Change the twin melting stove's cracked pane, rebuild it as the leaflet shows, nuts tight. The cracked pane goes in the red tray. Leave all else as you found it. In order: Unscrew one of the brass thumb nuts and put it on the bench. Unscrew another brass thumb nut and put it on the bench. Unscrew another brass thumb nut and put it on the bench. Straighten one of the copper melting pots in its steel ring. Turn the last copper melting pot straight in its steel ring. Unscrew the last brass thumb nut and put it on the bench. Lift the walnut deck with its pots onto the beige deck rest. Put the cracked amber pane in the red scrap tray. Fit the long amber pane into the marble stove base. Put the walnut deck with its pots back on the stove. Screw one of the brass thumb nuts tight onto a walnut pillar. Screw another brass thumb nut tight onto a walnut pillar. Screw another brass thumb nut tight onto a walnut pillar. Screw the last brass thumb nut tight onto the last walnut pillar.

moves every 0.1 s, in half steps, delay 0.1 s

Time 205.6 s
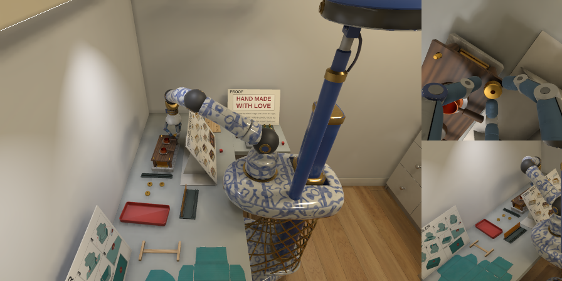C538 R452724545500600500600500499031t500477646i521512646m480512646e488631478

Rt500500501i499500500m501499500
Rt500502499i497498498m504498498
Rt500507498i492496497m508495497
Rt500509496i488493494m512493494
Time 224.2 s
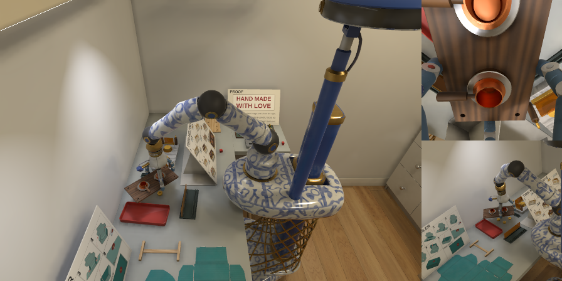C538 R445720455504600505479496598121t500425647i559533648m443529648e505608432

R522498419497524500500t502520503
R523496418499524501500t502520503
R526496418499524501500t502520503
R526496418499524501500t502520503m507494500
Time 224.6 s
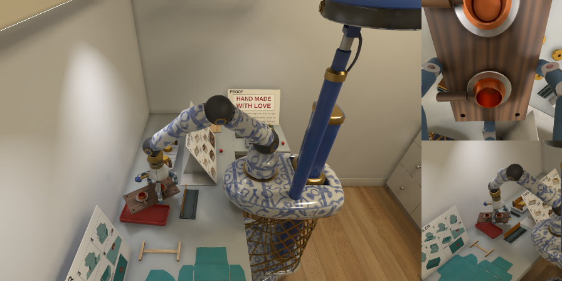C538 R450720437505600503497497600121t500425647i559533648m443529648e511607422

R526498418499524501500t502520503
R526498418499522501500t502520503
R526496418499522501500t502520503
R526496418499524501500t502520503
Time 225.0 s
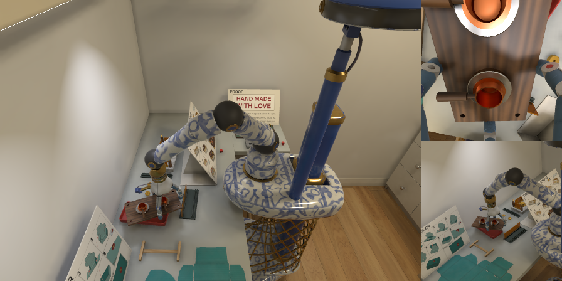C538 R456720418505600502516497599121t500425647i559533648m443529648e517608414

R526498418499524501500t502520503e534514457
R526498418499524501500t502520503e534516457
R526498418499524501500t502520503e530514465
R525498419499524501500t502520503e529514469
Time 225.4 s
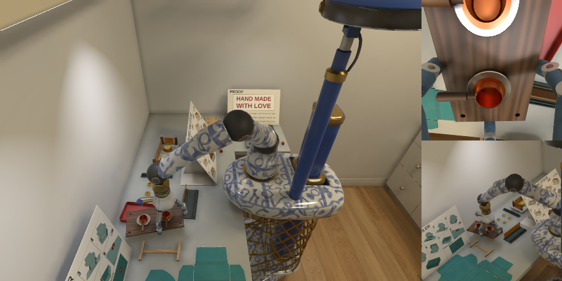C538 R462720400505600501534497594121t500425647i559533648m443529648e525610404

R524510425499522501500t502520503e520520469
R522530438499518501500t502520503e510528469
R515550457499512501500t502520503e499534472
R507564481t502520503e486536478
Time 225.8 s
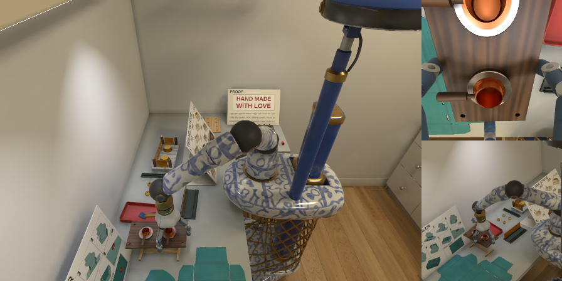C538 R467724383506600500550497587121t500425647i559533648m443529648e529615397

R502558496t502520503e482530486
R499542501t502520503e488522492
R500522503t502520503e493512495
R501506501500500503500t502520503e499502499
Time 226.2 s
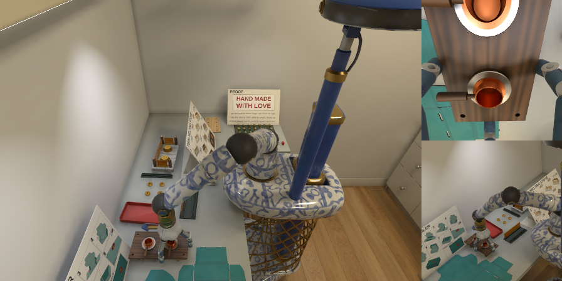C538 R468736380506600500551497586121t500425647i559533648m443529648e526623393

Rt502520503e501496501
Rt502520503
Rt502520503
Rt502520503
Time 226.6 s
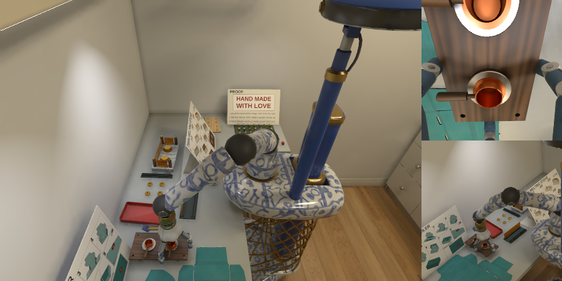C538 R468738381506600500551497586121t500425647i559533648m443529648e526623393

Rt502520503
Rt502520503
Rt502520503
Rt502520503
Rt502520503
Rt502520503m506494501
R499498501t502520503
R500508503503500503500t502520503
R503520503t502520503
R501522501t502520503
R500516503500498503500t502520503
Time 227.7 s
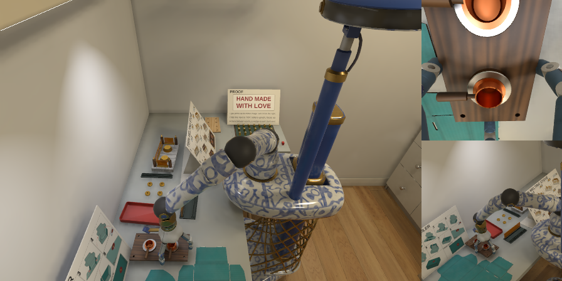C538 R468741381505600501551496586121t500425647i559533648m443529648e525625392

R501510501t502520503
R503506500t502520503
R500502500t502520503
Rt502520503
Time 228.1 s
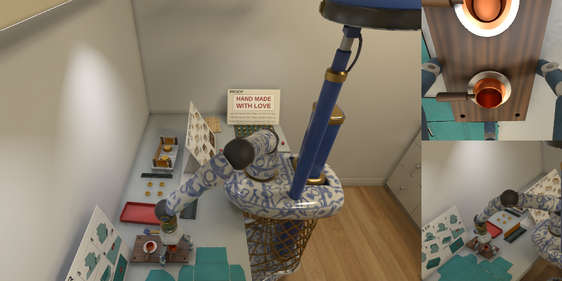C538 R468744381505600501551497586121t500425647i559533648m443529648e525626392

Rt502520503
Rt502520503
R500502500500502500500t502515503i487485501m505496501
Rt501505501i496495501m502499500
Rt500499500i501500500m499500500
R499500501t500499500i501500500m499500500
Rt500498500i501500500m498501500
Rt500498500i502501500m498501500
Rt500496500i505503500m493505500
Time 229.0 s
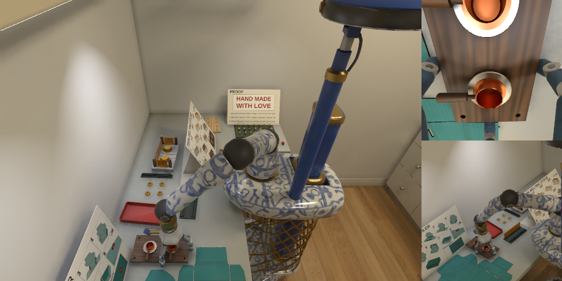C538 R468744381505600501551497586126t500422646i561534648m441530648e524627392

Rt500493500i509506500m489508500
Rt500496500i508505499m490508499
Rt500499500m494506499
Rt500502500
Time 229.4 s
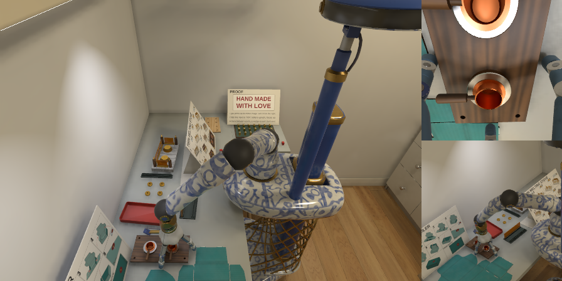C538 R468744381505600501551497586142t500416646i570540647m430538647e524627392

hold
Ri501501500
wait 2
R500478500500496500500t500506500i495497500m505498500
R500454500500492500500t500512500i490494500m510495500
R503428500500482500500t500512500i490495500m510495500
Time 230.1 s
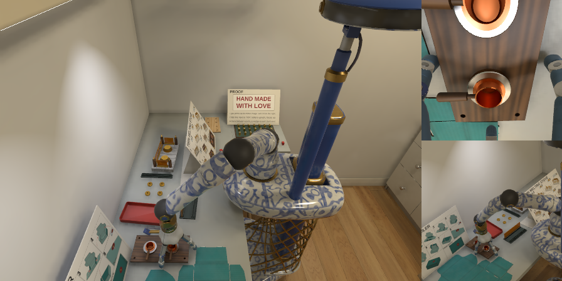C538 R468742381504600501550497586142t500419647i570540647m430540647e525625392

R501408501500470500500t500510500i491495499m509495499
R498400513500462500500t500506500i491495499m509495499
R491410529500458500500t500505500i491495500m509495500
R481440560500458500500t500505500i490494500m510494500
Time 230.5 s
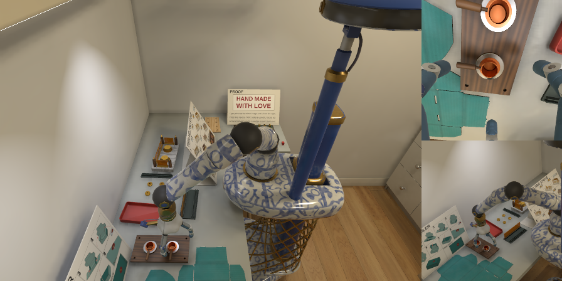C538 R468723382503600501532498595117t500433647i557533647m443533647e530614398

R473472588501458499500t500506500i489494500m511494500
R471492600501460499500t500507500i490494500m510494500
R473498602500464500500t500508500i490494500m510494500
R473498602500464500500t500508500i490494500m510494500
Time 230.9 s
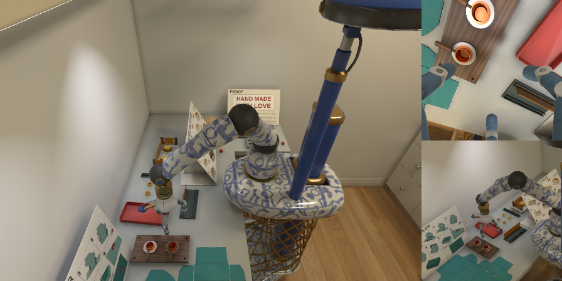C538 R463715400503600502500498600094t500440647i545526647m455526647e527605409

R473498602500464500500t500508500i490494500m510494500
R471498600499464499500t500508500i490494500m510494500
R471498600500464500500t500509500i490494500m511494500
R471498600500464500500t500512500i489494500m511494500
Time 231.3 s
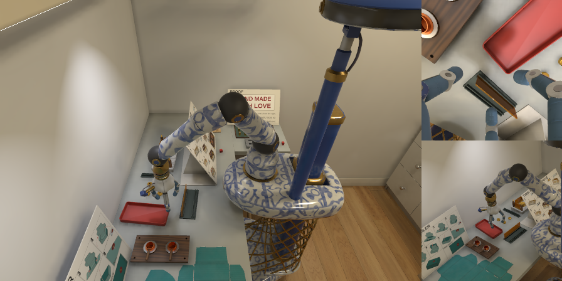C538 R457715422502600502473499596070t500450647i534520647m466520647e519602420

R473498602500464500500t500512500i490494500m510494500e470500545
R471498600499462501500t500512500i495497500m505497500
R471498600499462501500t500513500i496498500m504498500
R473498602500464500500t500507500
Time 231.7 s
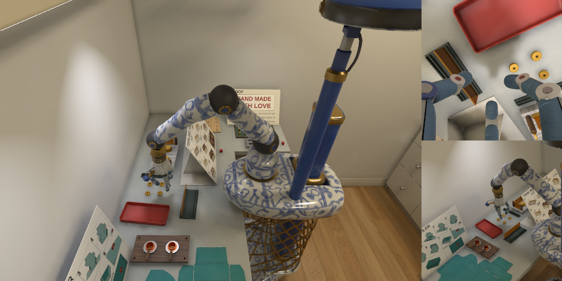C538 R450715445501600502447499585044t500464647i523513647m477513647e512602431

R471500600500464500500t500504498i492495497m508496497
R471500600500464500500t500502500i499499500m501500500
R473498602500464500500t500504499i497498499m503498499
R473498602499464501500t500509498i492496497m508495497
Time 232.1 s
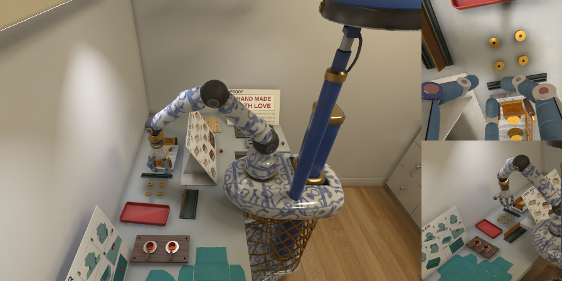C538 R444715467501600502425500566031t500472646i518510645m482511645e505604444

R471500603500464503500t500501501i502501501m498501501
R470500602500464503500t500500501i504502501m496502501
R471498600499464501500
R473498602500462500500
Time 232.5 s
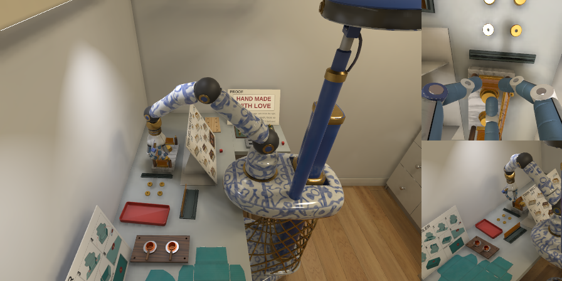C538 R438714490500600501410500543028t500476646i518510646m482510646e499608459

R471498600501464501500
R472500592500468503500
R477500582499470501500
R484500557499478501500
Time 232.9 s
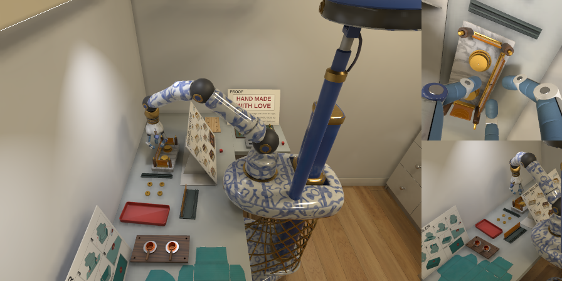C538 R432714512500600500401500517033t500475647i521512646m479512646e495617473

R491498535501488501500
R496498517
R498500504501498501500
R500500500
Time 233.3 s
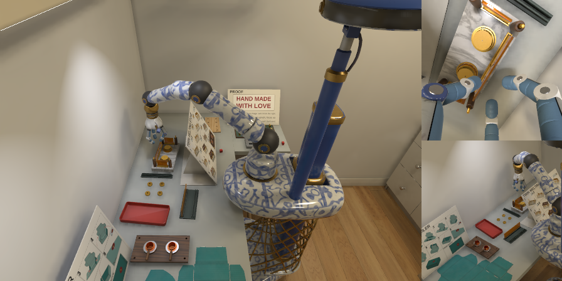C538 R429714521500600500400500506033t500475647i521512646m479512646e493621480

hold
R500502500
R499518501
R497538500e487520498
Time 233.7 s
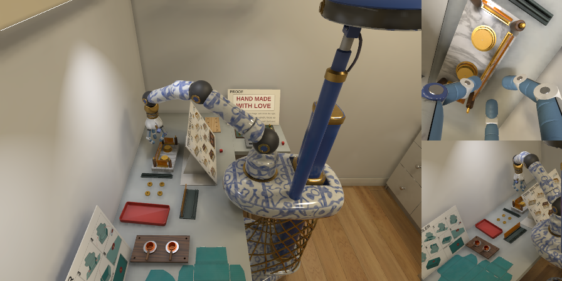C538 R429714521500600500400500505033t500475647i521512646m479512646e493621480

R499550499e485524498
R499554499
R500548500
R500538500
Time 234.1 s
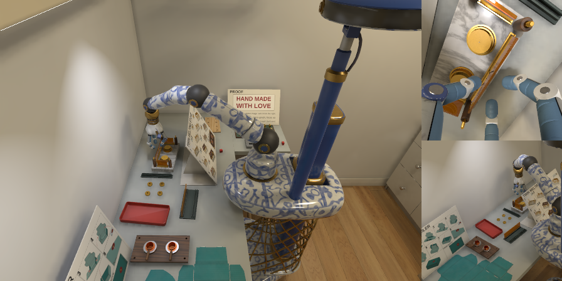C538 R429724521500600500400500506033t500475647i521512646m479512646e490626480

R499530499
R500522500
R500512500
hold
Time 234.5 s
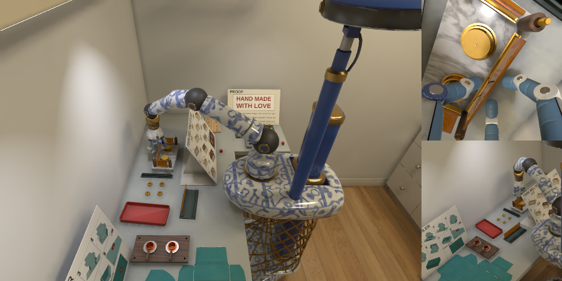C538 R429731521500600500400500505033t500475647i521512646m479512646e489630481

hold
hold
Rt500505500i496498500m504498500
hold
Rt500505500i496498500m504498500
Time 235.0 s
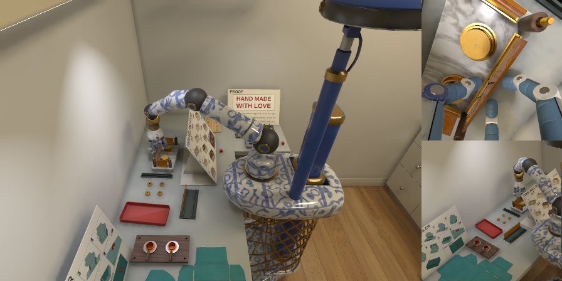C538 R429732521500600500400500505029t500478647i520511646m480512647e488630481

Rt500505500i496498500m504497500
Rt500505500i496498500m504497500
Rt500505500i496498500m504497500
Rt500505500i496498500m504498500
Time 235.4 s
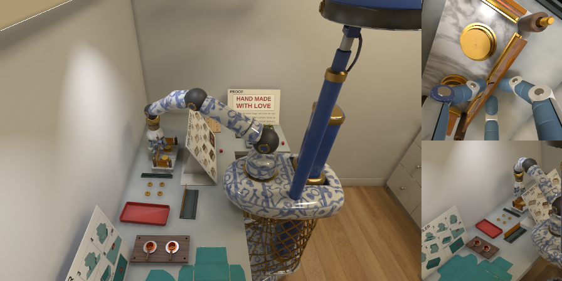C538 R429732521500600500400500505018t500484647i515509647m485508647e488630481

Rt500505500i496498500m504498500
Rt500505500i496498500m504498500
Rt500505500i496497500m505498500
Rt500500499i496497500m505497500
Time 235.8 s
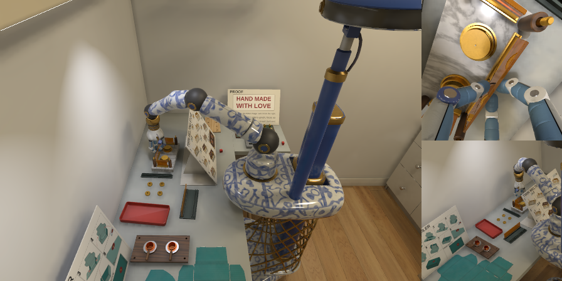C538 R429732521500600501400500505009t500489647i511507647m489507647e488630481

Rt500499499i500500499m505496499
Rm506496499
Rt500505498i495497497m504497497
Rt500511496i488492494m511493493
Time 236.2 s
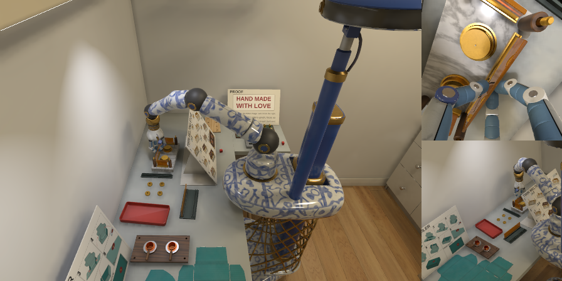C538 R429732521500600501400500505006t500487647i510506646m493505647e488630481

Rt500517492i481489489m517489487
Rt500517491i482489488m519488486
hold
Ri483489488m518488486
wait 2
R500486500
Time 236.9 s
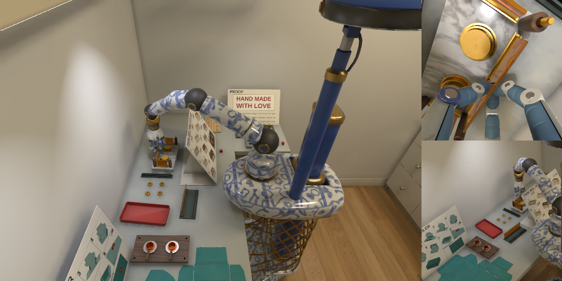C538 R429732521500600500400500505000t500490647i506505645m495504646e488630481

R500470500
R500454500
R500440500
R500428500
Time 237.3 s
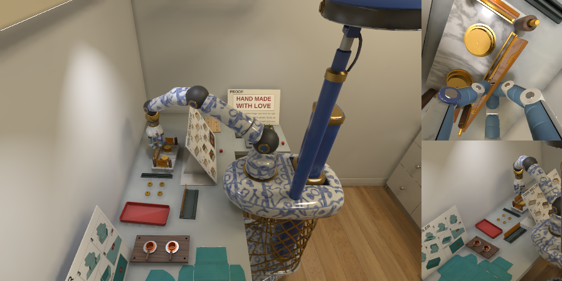C538 R429724521500600501400499506000t500490647i506504645m495504646e490627480

R501426499
R500442500
R500464500
R501482501
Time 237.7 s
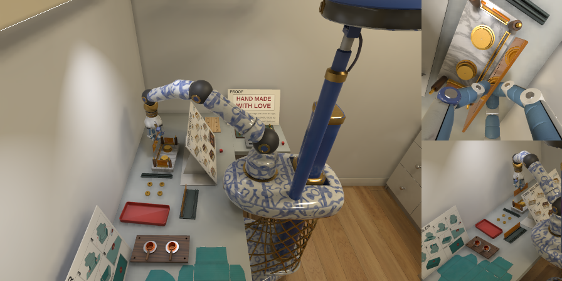C538 R429711521499600501400499505000t500490647i506504645m495504646e493621479

hold
R500500500
hold
hold
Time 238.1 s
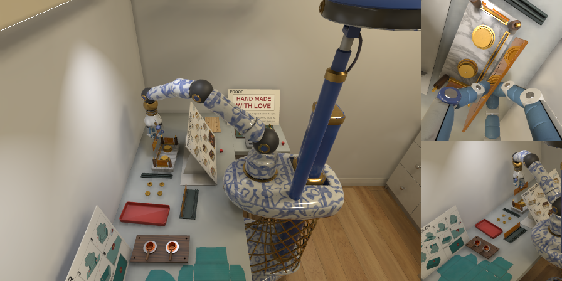C538 R429709521500600500400500506000t500490647i506504645m495504646e494620479

hold
R502500475499488501500
R502500445497476503500
R504498417497466503500
R505498400497458503500
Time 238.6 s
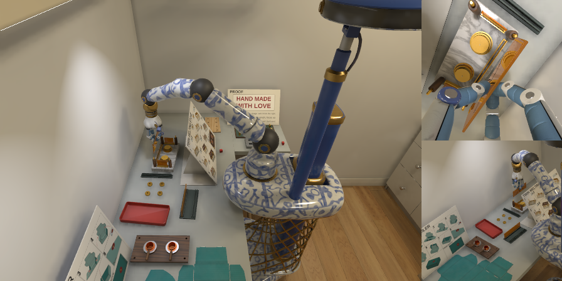C538 R429710515499600499400499497000t500490647i506504645m495504646e495617477

R504498390496456504500
R504498390496456504500
R504500393497454503500
R504500393497454503500e512480462
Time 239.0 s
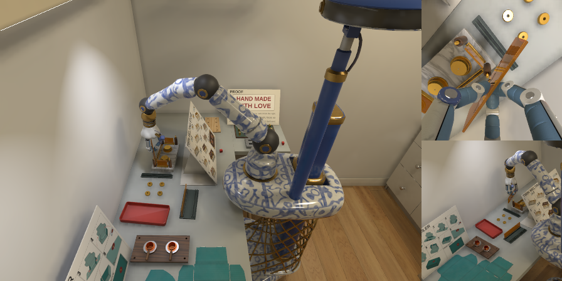C538 R430710491496600496407495464000t500490647i506504645m495504646e499609468

R505500391496454504500e512484462
R504500390496456504500
R504498393496456504500
R504498393496456504500
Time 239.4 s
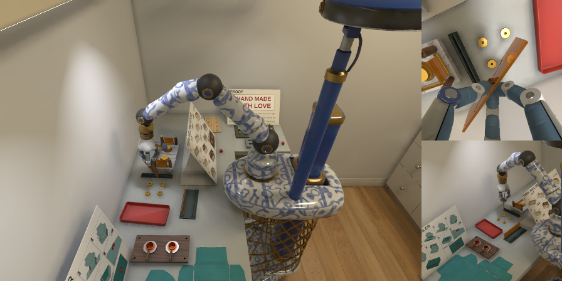C538 R430710467495600493425492434000t500490647i506504645m495504646e502606460

R504500393496454504500
R502500391496454504500
R502500391496456504500
R504502393496456504500
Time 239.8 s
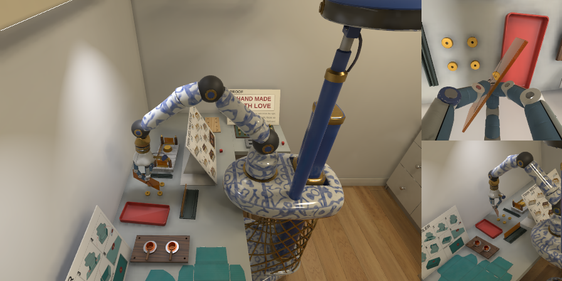C538 R431710443495599489452488413000t500490647i506504645m495504646e503605454

R504508403494456502500
R502518421494458502500
R501524453497470503500
R501526486497482503500
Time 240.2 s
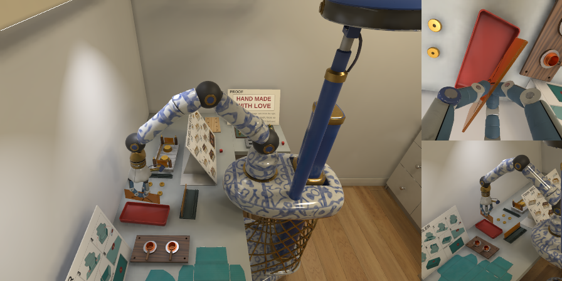C538 R431712421498599484484484403000t500490647i506504645m495504646e500608449

R500516500
R500506503
R500500500500500500500
hold
